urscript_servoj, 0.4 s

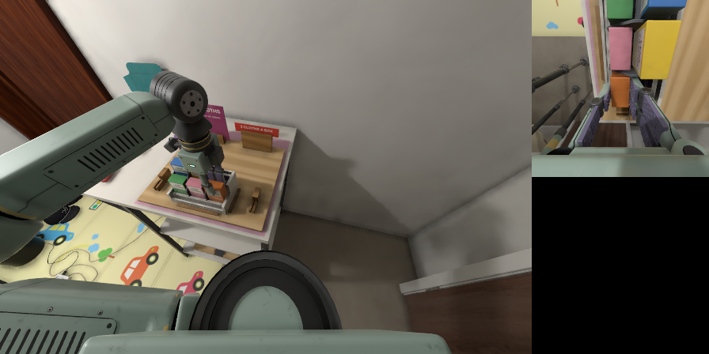R joints -94 105 69 130 64 96 -115, 526 143 108, -1 -1 -100, 97 -26 -1, 27. Torso joints 578. Base. Camera 232 0 502, 63 0 -78, 0 -100 0
servoj([-1.6478, 1.8304, 1.1988, 2.2652, 1.1231, 1.6790, -2.0031])
rq_move(197)
set_torso([0.578])
set_base([0.000, 0.000, 0.0000])

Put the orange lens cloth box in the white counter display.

servoj([-1.6489, 1.8224, 1.2164, 2.2756, 1.1409, 1.6663, -2.0051])
rq_move(201)
